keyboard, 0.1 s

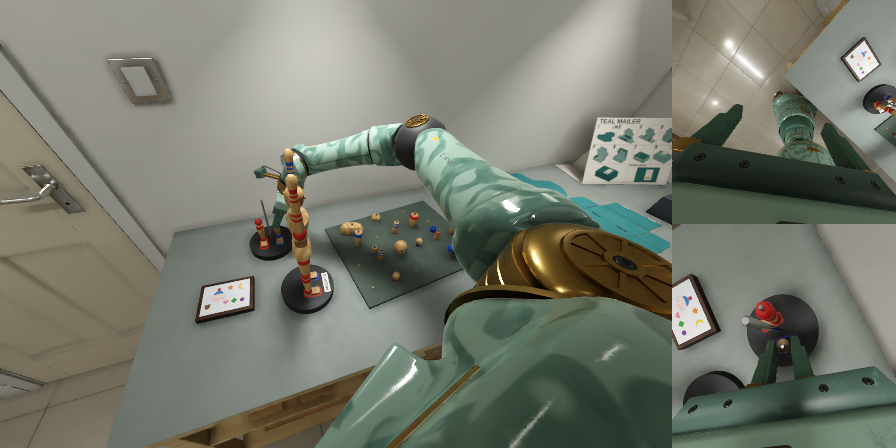R -179 459 516, -42 91 -1, -3 0 100, 19. L -383 171 11, 0 100 0, 70 0 72, 110. Base. Head -46 42. Camera 552, 0 67 74, 100 0 0

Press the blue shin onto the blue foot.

R> f1 x19
